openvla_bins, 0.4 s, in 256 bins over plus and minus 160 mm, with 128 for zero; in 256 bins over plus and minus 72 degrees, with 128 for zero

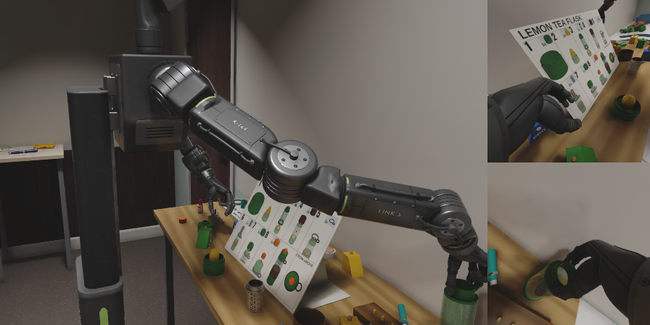R 448 253 808, -2 97 24, 92 -8 38, 44, tips 13 8 105, 20 65 106, 5 65 105, -8 33 56, -18 33 50. L -77 160 1277, -5 96 -28, -100 -3 7, 31, tips 13 -17 104, 20 -61 105, 5 -61 105, -9 -33 55, -18 -33 50. Base. Camera 586, 2 -97 -24

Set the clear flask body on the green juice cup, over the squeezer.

122 99 127 128 125 126 86 129 141 126 128 123 127 128 124 126 128 128 126 128 128 126 128 128 128 128 128 128 96 128 128 128 128 128 128 128 128 128 128 128 128 128 128 128 128 128 128
